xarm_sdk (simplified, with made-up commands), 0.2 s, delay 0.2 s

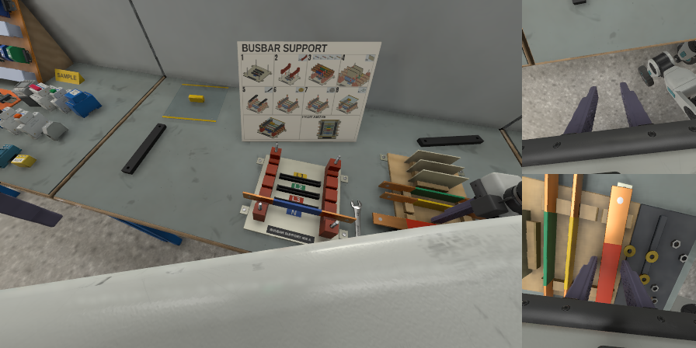R 193 -472 19, 0 0 -100, -94 33 0, 43. L 309 390 141, 0 0 -100, -38 -92 0, 41. Base. Camera 138 -10 472, 52 -7 -85, -14 -99 0
right.set_servo_cartesian([193.5, -472.1, 19.1, -179.9, 0.0, -109.4])
right.set_gripper_position(287)
left.set_servo_cartesian([309.4, 390.2, 140.5, -179.9, 0.0, -22.5])
left.set_gripper_position(274)
base.move(0.0, 0.0, 0.0)

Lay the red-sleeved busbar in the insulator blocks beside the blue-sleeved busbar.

right.set_servo_cartesian([193.5, -472.1, 23.5, -179.9, 0.0, -109.5])
right.set_gripper_position(2)
left.set_servo_cartesian([310.4, 386.6, 142.0, -180.4, -0.1, -22.3])
base.move(-0.1, -0.1, 0.0)
